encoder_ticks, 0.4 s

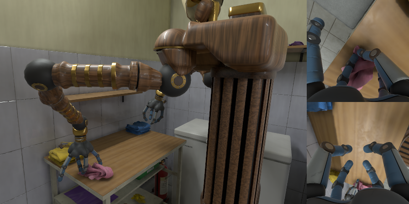R joints 62 103 -109 142 61 -66 -47, 531 -247 219, 34 0 -94, -67 71 -24, 50, tips 0 -35 179, 34 0 179, 0 35 179, -35 0 178. L joints 46 94 -129 104 84 -51 -129, 621 289 22, 0 0 -100, 99 -15 0, 2, tips 0 10 180, 116 0 177, 0 -12 180, -116 0 177. Torso joints 383. Base. Camera -239 828 592, 56 -81 -17, -82 -58 3
2759,3216,803,3667,2738,1297,1508,50,0,-35,179,34,0,179,0,35,179,-35,0,178,2569,3123,580,3232,3002,1465,577,2,0,10,180,116,0,177,0,-12,180,-116,0,177,383,0,0,2048

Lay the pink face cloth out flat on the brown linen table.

2759,3217,803,3668,2738,1297,1508,50,0,-35,179,34,0,179,0,35,178,-35,0,178,2575,3134,590,3243,3010,1457,575,0,0,1,175,116,0,177,0,1,172,-116,0,176,383,0,0,2048
